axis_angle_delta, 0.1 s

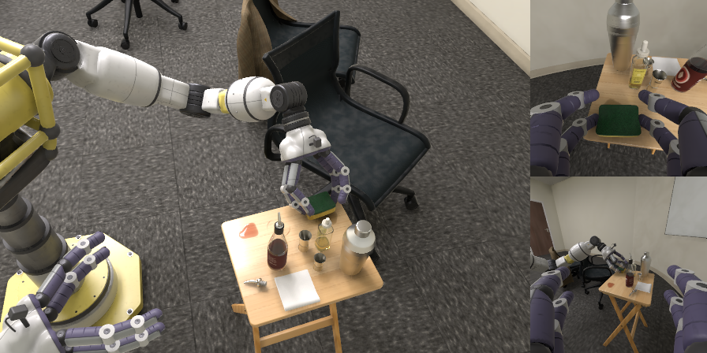R 630 -111 921, 38 92 -11, 93 -38 2, 202, tips 29 -117 235, 29 116 235, -29 116 235, -29 -116 235. L 889 427 715, 59 -49 -64, -64 -77 0, 82, tips 29 54 235, 29 -53 235, -29 -53 235, -29 54 235. Camera 1059 -331 1739, -28 58 -77, 90 44 1

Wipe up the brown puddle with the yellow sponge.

right position: 0.0 0.0 0.0
left position: 0.0 0.0 -1.0; rotation: -0.49 -0.69 0.53 0.1; gripper: 8.1; thumb: 0.0 0.0 0.0; index: 0.0 -0.1 0.0; middle: 0.0 0.3 -0.1; ring: 0.0 -0.4 0.0
